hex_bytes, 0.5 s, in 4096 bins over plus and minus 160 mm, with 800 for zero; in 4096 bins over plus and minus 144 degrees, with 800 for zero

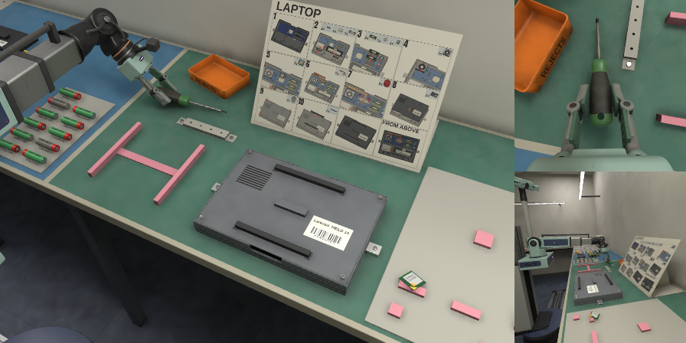R -279 787 999, 60 78 -18, -29 0 -96, 32. Base. Camera 820, -4 74 67, 100 6 0

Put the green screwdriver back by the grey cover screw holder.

7C67F88327F980080283F800800800
